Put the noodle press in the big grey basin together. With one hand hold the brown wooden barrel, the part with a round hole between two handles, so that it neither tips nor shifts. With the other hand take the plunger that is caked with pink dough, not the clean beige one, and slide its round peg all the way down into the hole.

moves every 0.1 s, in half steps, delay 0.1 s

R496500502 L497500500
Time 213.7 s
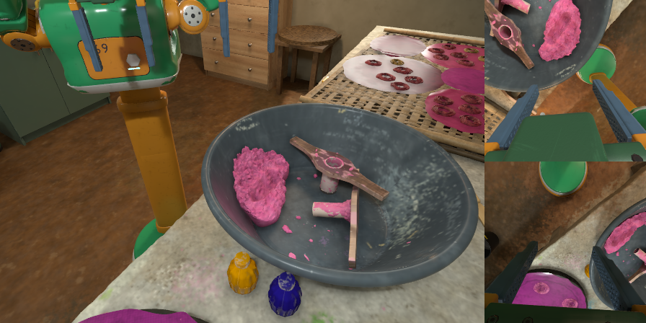C539 R446547375500600500598500521080e396498382 L502550397499600500402499479080e505500447

L499500502
L506500499496496502500
R499500502 L515500493490492503500e517520507
L528504486485488504500e529534508
L539510481480484507500e537548510
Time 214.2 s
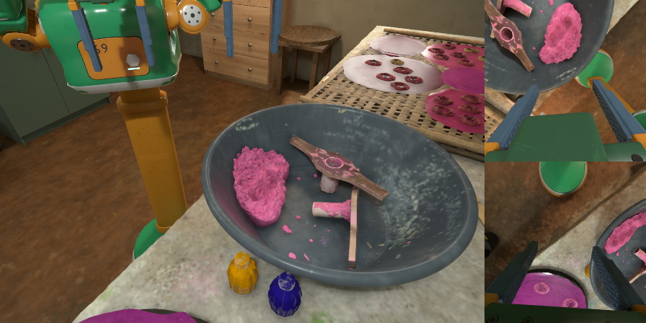C539 R446547375500600500598500521080e396498382 L504550396498600497403497476080e507502447

L546514474476478510500e544562507
L549522467475474511500e546574501
L549530457475474514500e544584490
L544538450477474518500e541594478
L535544442480472517500e534594463
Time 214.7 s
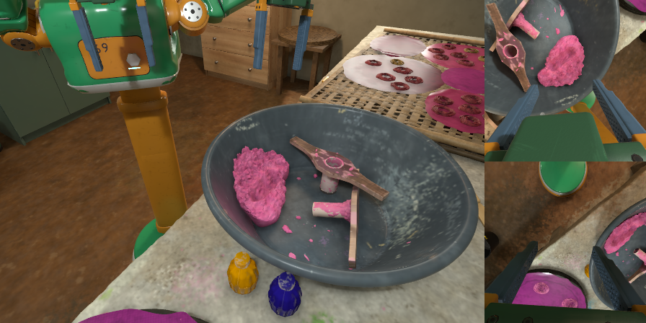C539 R446547375500600500598500521080e396498382 L516555388489596476410480460080e518519448

L522548432484474518500e523592455
Re503500500 L509550427487478518500e515586442
L495546425490482517500e506578438
L484538424492486514500e498564432
R496500502 L477530429495488511500e492552437
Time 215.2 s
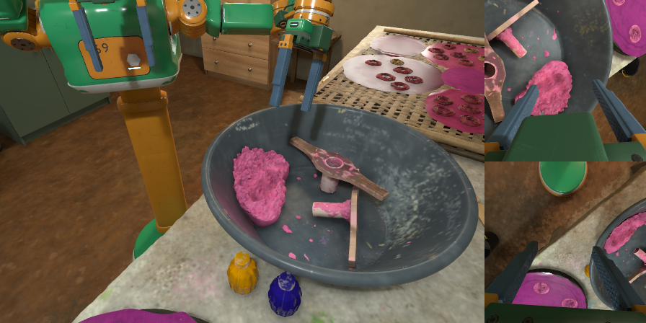C539 R446547375500600500598500521080e396498382 L520569368477589460427458447080e523542435

L475522440494490508500e488540445
L474514454495494506500e489528457
L481508469498496503500
L489504485
hold
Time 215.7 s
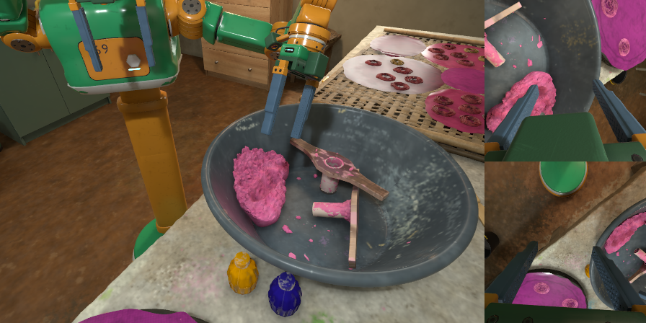C539 R446547375500600500598500521080e396498382 L515573356474587457433452443080e521552422

hold
hold
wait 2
L496498502
L495498504
hold
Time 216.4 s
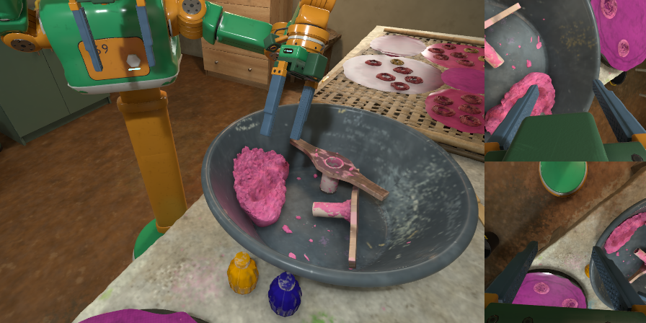C539 R446547375500600500598500521080e396498382 L514573355475587457433452444080e521552422

L496500502
hold
L497500500
R498500496504508495500 L498506493504496505500
R499500487510518490500 L498514486509488509500e496498482
R502500477519530484500 L502524477515482511500e492496470
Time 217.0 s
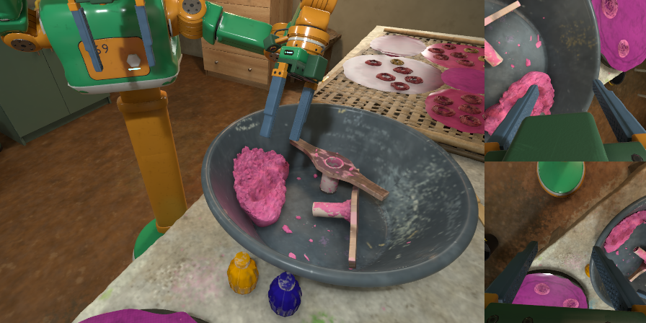C539 R446547375502600501598498517080e396498382 L514574355473587458435452441080e521552421

R506498468524538480495 L509532474521478508496e488494459
R510496463526542477500 L515538476525476503500
R512494459528544476496 L520542483526476499500
R512494459526544474500 L525542489526478494500
R513494458525544476497 L530542492528478488495
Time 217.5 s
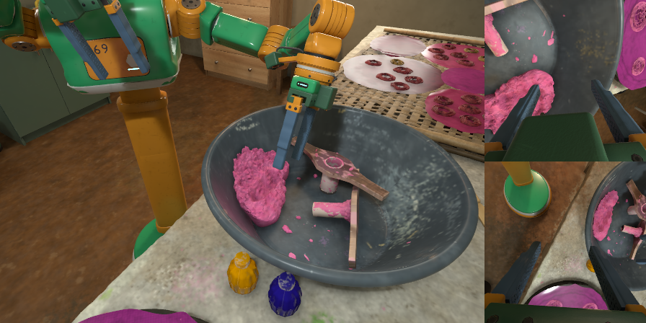C539 R449547365525595520596479479071e389503374 L518584348477593472450464421076e517550411

R514492453525544476500 L535542496527480483500
R515492452528546476496 L539542501526482477497
R517492450528546476500 L541538505523484475500
R517490450526544477496 L543536509521484471497
R517490450525544476500 L544534515517486470500
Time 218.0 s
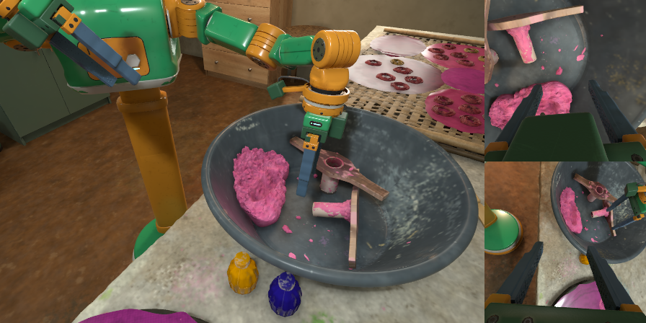C539 R454545352554580526573471438060e383510368 L528594348496600493461492408065e511547399

R517488450525546476497 L541530518512490469497
R515488449526546477500 L538530523507492470500
R514486446528546478497e485516494 L534530525501494471500
R514488446528546478500 L532532528494496474500
R517488446527546480500 L529534531492498477500
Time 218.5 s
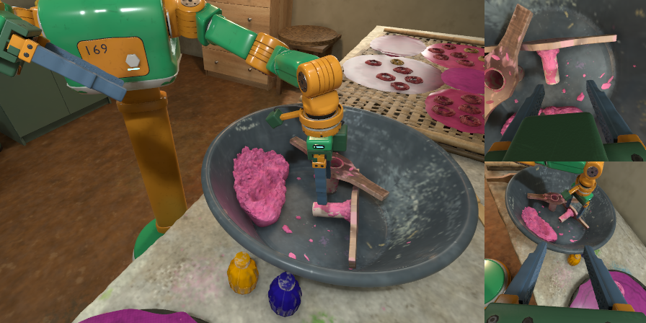C539 R458542337577561517535480409054e378515365 L539603352522598500469507405062e511551400

R523494452524542480500 L525540530491500479500
R529502457522538484500 L524544525490502483497
R531506471514526488500 L520542517493502490500
R528508486506514495500 L514532508
R517506497 L508518503500500497500
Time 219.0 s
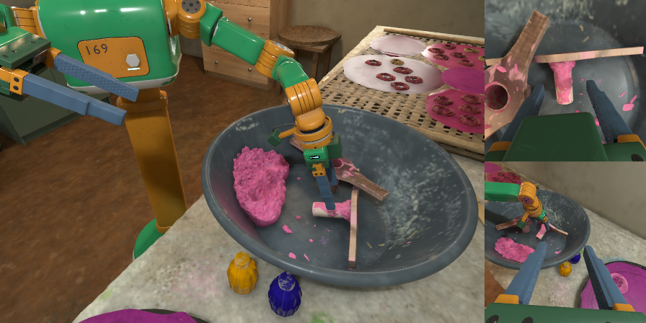C539 R465542326588548502504496400054e377519363 L545614358536593493469505405062e516558413

R505504504 L500506503500500497497
R496500505498500499500
hold
R498500503
hold
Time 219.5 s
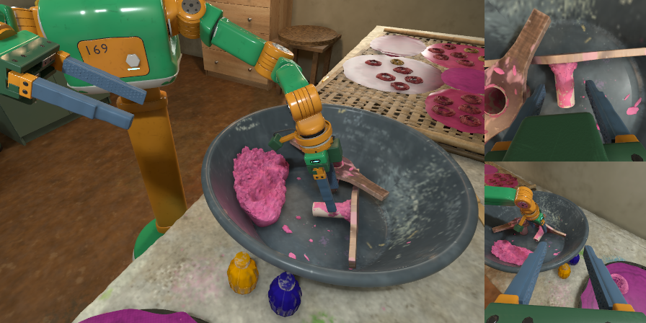C539 R466543326588548500503496400054e378519363 L546616358537593493469505405059e516559414

hold
hold
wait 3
R495498504
R494498505
hold
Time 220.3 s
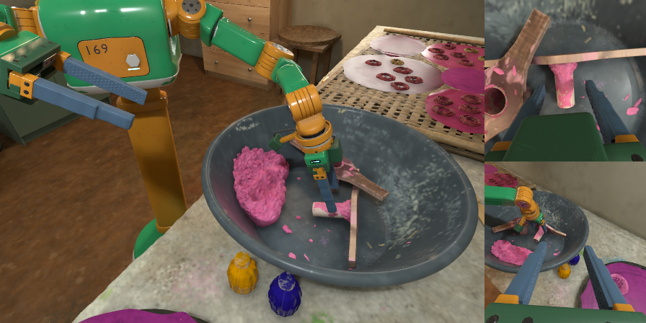C539 R467543326588548500503496400054e378519363 L546616358536593493469505405059e516559414

hold
hold
L502508501
L506520502500502500500
L510532503
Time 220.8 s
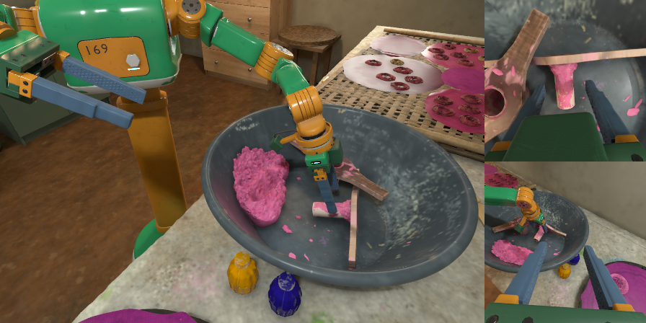C539 R466543327588548500503496400054e378519363 L547617358536593493469505405059e516559413

L515540503503502500500
L514544501
L514542501
L512534501498500499500
L507522500
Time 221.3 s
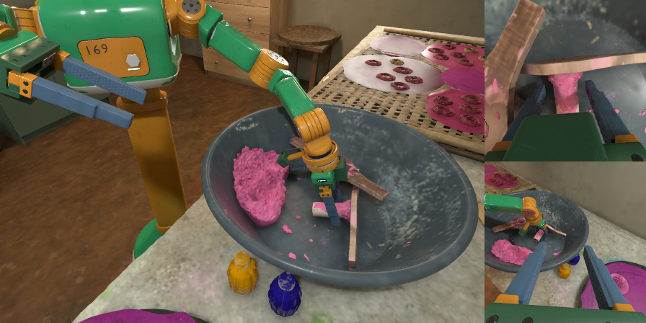C539 R466543326588548500503496400054e378519363 L551628358536593494468506406059e513562410

L503510500
hold
hold
L498498503500500500460
L498500503500500500460
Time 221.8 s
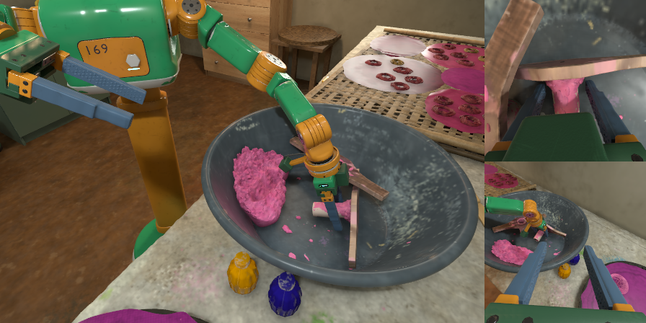C539 R466543326588548500503496400054e378519363 L552630357536593493468506406058e511563409

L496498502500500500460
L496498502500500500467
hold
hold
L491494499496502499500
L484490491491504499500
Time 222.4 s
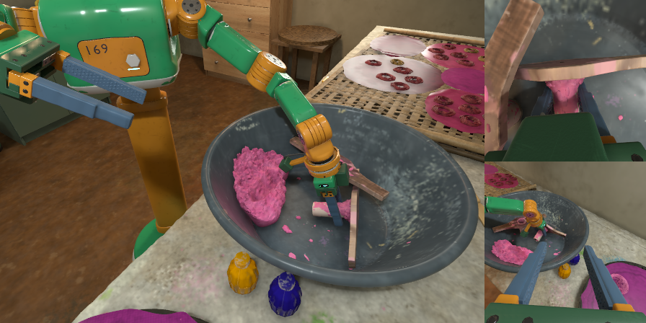C539 R466543327588548500503496400054e378519363 L552630357536593493467506406033e511563408

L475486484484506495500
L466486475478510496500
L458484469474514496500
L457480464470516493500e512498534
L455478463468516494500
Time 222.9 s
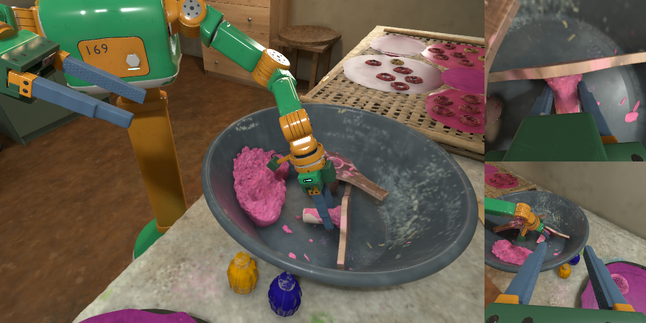C539 R466543327588548500503496400054e378519363 L544627351538589473460490409035e514565417

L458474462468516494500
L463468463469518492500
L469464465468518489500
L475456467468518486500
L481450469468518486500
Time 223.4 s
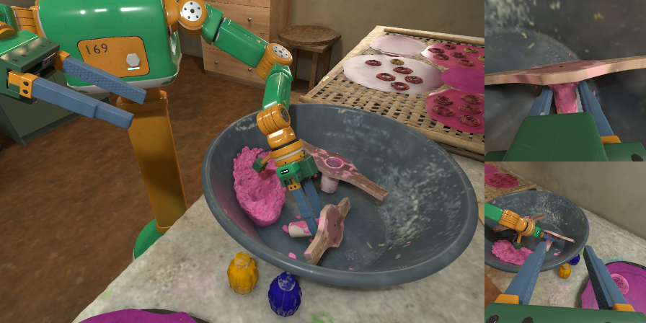C539 R466543326588548500503496400054e378519363 L535620341538573444445469422038e517564425

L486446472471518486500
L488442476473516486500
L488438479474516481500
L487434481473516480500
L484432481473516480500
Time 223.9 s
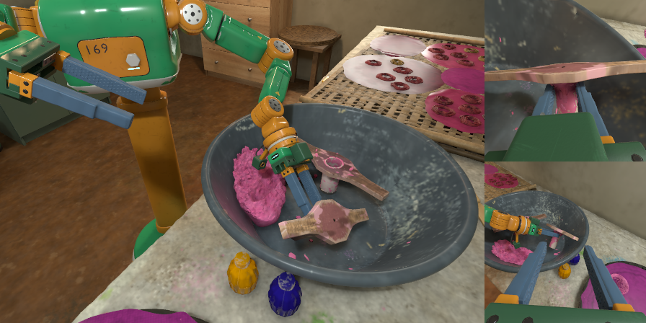C539 R466543327588548500503496400054e378519363 L532605334536551422430460441031e518563430

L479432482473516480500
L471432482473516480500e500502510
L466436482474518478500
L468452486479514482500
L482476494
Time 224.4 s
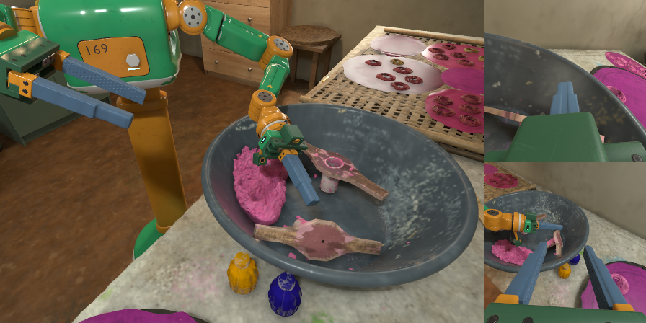C539 R466543327588548500503496400054e378519363 L525588329530524408415462462000e518563434

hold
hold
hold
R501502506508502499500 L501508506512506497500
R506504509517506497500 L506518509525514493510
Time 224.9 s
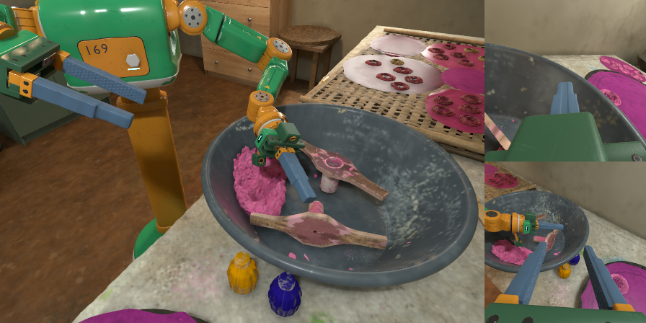C539 R466543327588548500503496400054e378519363 L524586329529522407414463464000e518564434

R513508512528510496500 L513530519535520489500
R518510516536512494500 L518538530544524487517
R521510518542514493500 L522542541548524485500
R520510520545514493500 L523542546548526485511
R521510518548514493500 L522542551548526485500
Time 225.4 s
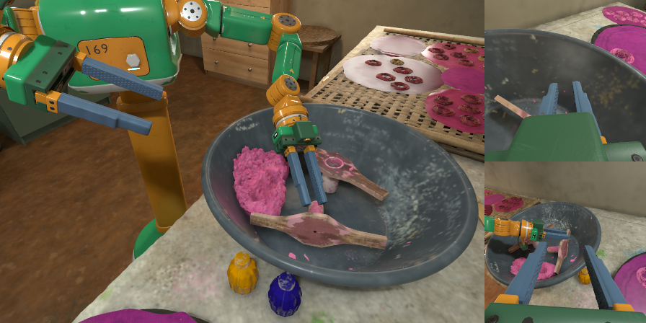C539 R472545330590543505493526404054e380522362 L529596335516552416405485473031e523550435

R521512518549516491500 L518540550549530487512
R521512518548516493500 L514538552550532489500
R520512517545514493500 L511534550549536491511
R520510517542514493500 L511528550548536493500
R520510517539514494500 L512526548546536494505
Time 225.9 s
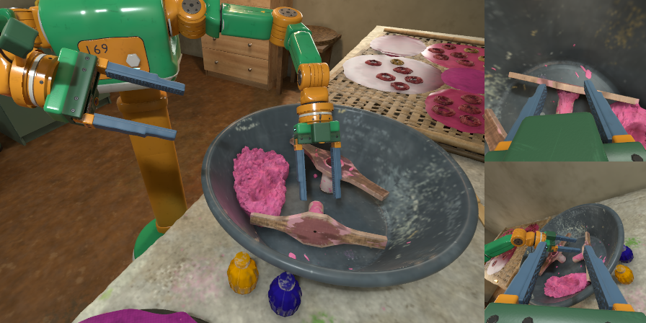C539 R478548334594533509485564425054e381526361 L535606348503582442400503500055e523546433

R519508514539512494500 L511532543542534496500
R518508513539512494500 L508540533537530497500
R513508512534510495500 L503540520524520498500
R507506510522508496500 L498534506514510498500
R502500507510504497500 L496520502
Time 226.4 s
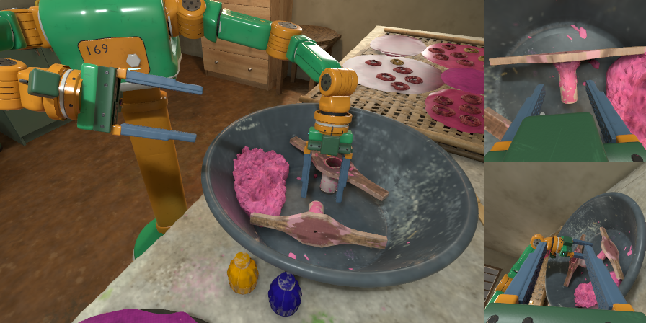C539 R483551337596525508482586452054e382530360 L538614356493595469403502526060e521550422

hold
hold
R496500502500500500500
L499500502
L496510499
L494520495
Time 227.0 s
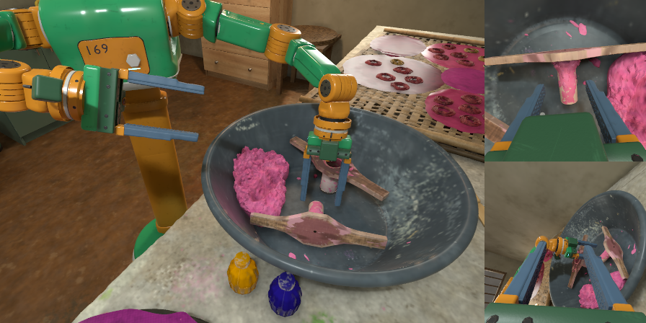C539 R484551337597524508482587455054e382530360 L538616356494596471403502526060e521551420

L491532491498498499500
L493540490
L493546490
L495544489
L496536492
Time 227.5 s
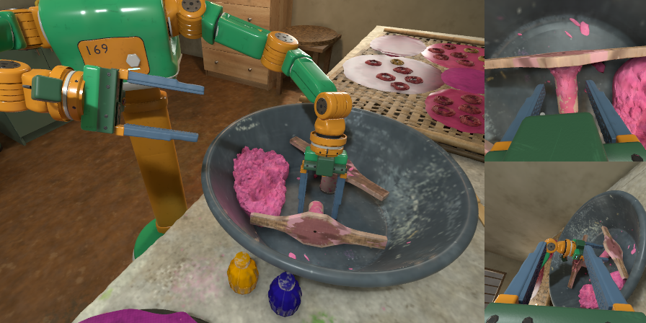C539 R484551337597524507482587455054e382530360 L537625353494595470403502525060e518555416

L496524495
L497512498
L497502500
hold
L496496502500500500460
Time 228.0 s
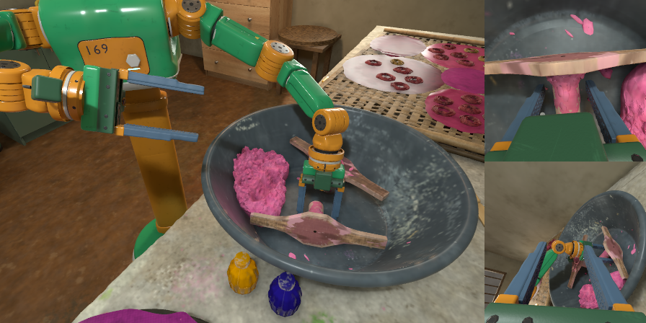C539 R484551337597524507482587454054e382530360 L536631351494595470403502525060e516559412

L496498502500500500460
L497498500500500500460
L498498503500500500463
hold
L498498503
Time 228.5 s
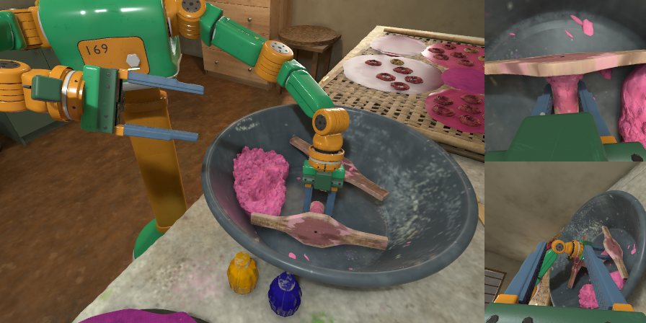C539 R484551337597524508482587455054e382530360 L536631351494595470403502525033e515559412

hold
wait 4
L495496504
hold
hold
hold
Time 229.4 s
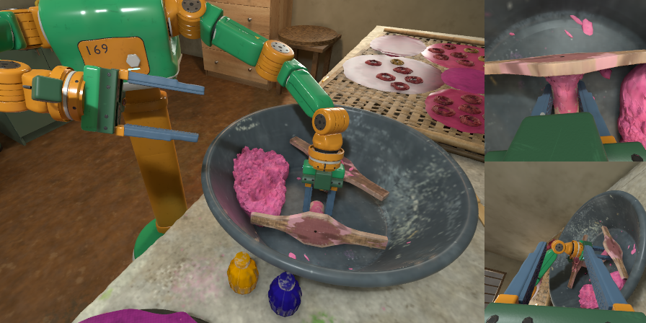C539 R484551337597524508482587455054e382530360 L536631351494595471403502525033e516558413

L496490502498500499500
L496480499
L494468498497500500500
L491456496495498504500
L488440493494496505500
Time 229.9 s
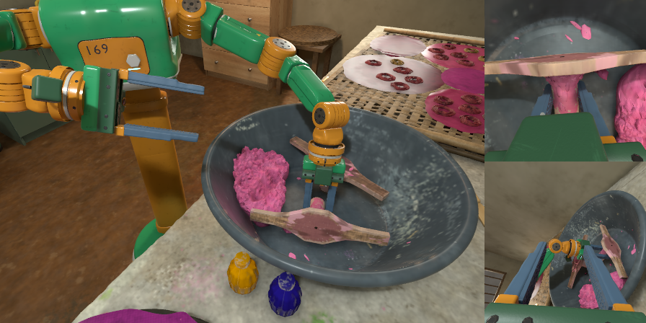C539 R484551337597524508482587455054e382530360 L536626351494595469403502525033e517557414

L484426491492496507500
L482410487490496507500e515466511
L481400486489496509500
L479394485489496509500
L480394483489496509500
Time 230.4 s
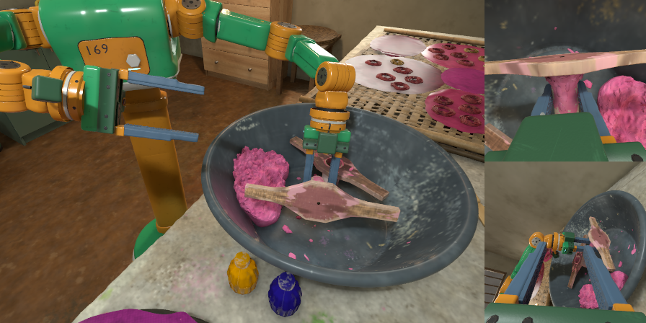C539 R484551337597524508482587455054e382530360 L533605347491592462402499521033e521549419

L480392483489496509500
L480392483489496509500
L482396484489494509500
L482400484489494509500
L485418487490496507500
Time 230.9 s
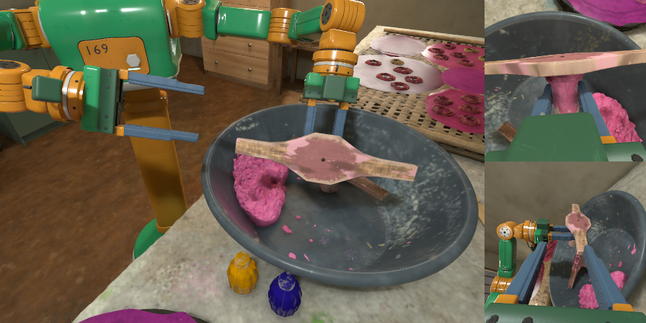C539 R484551337597524508482587455054e382530360 L529578343486587453402493516033e521542418

L487440491494498505500
L491468496
L496488499497500500500
hold
hold
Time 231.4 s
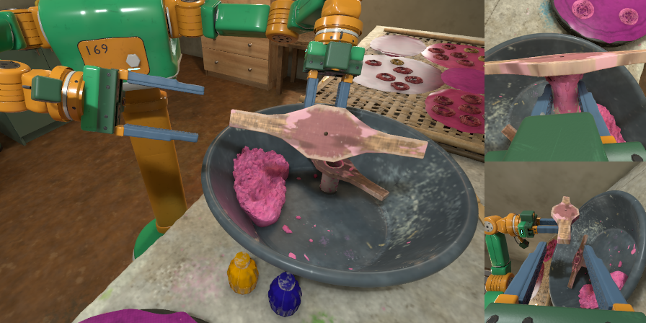C539 R484551337597524508482587455054e382530360 L527567341485585449402491515033e520539415

R508500506
R520504510498500499500
R535508513 L496498502
R543510512498500499500
R547510510
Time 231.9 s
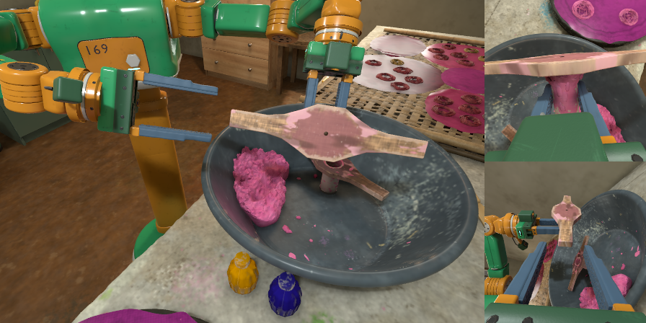C539 R490552338597524508482587454054e386531360 L527567341485585449402491515033e520539415

R546510509
R538508505
R526506504
hold
R500500503
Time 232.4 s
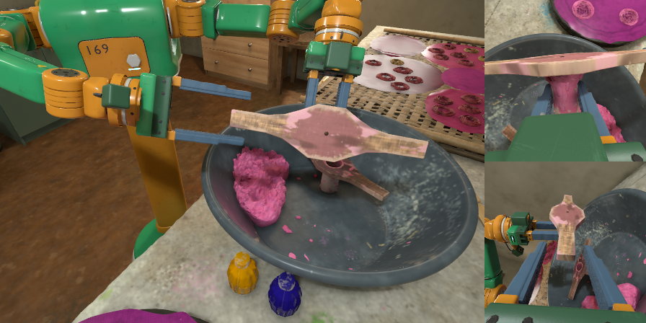C539 R500555339597524508482587454054e398535363 L527567341485585449402491515033e520539415

hold
R496498502500500500460
R496498502500500500460
R496500505500500500460
R496500505498500499475
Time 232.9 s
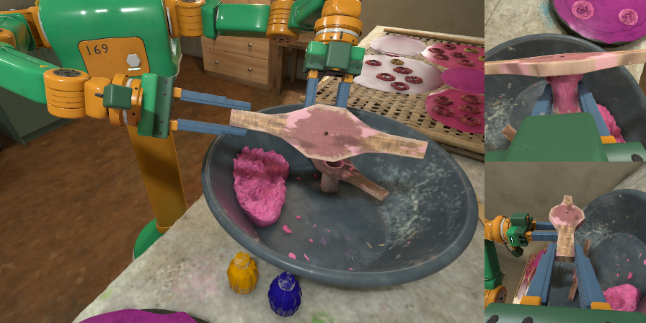C539 R500555339597524508482587454025e399535363 L527567341484585449402491515033e520539415

hold
hold
L496498502502500501527
hold
hold
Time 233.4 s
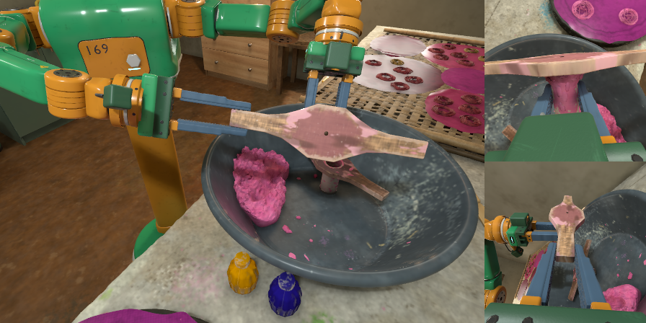C539 R500555339597524508482587453025e399535363 L527567340484585449402491515043e520539415

R496496502500500500500 L496500505
L497502508
R496498505498500499500 L499508519500498500500
R497500508497500498500 L501518533
R499502514490498497500 L506532554503494500500
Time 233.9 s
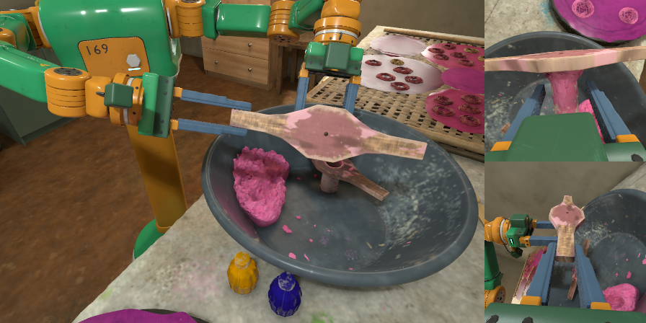C539 R500555339597525508481586453025e399534363 L527568342484585449402491515060e521539417

R505506524481496499500 L509542566507488500500
R511512535474494498500 L510550574512482501500
R515514543467494498500 L513554574514478501500
R519514546464492498500 L512550568514474501500
R520512547461492499500 L512546561517474500500
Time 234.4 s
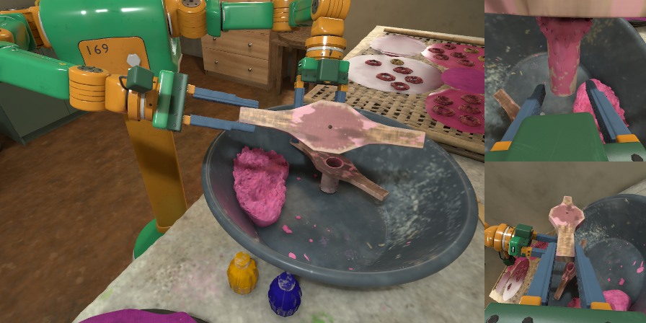C539 R504558347596526505484574434025e399535363 L531581359492588454400490499060e524540435

R522512548461492499500 L510542557516474502500
R524510552462490497500 L509538556516476502497
R527506554462488497500 L508534558514476501500
R528504557462490497500 L506532556514476501500
R525502560462490497500 L503532557514476501500
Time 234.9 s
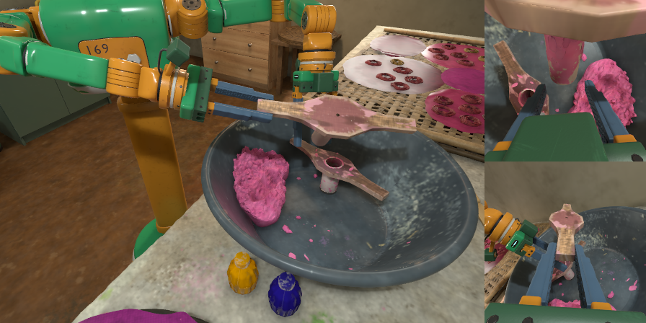C539 R512561359596527504491547412025e403534365 L534591374501593464404491475057e522536445

R522500561462490497500 L500532557514478501500e495496521
R521498563462488497500 L499532559514478501500
R521500563464488496500 L500534562514476501497
R518502563465488497500 L502538568516474502500
R515504558467490498500 L503536571516474502500
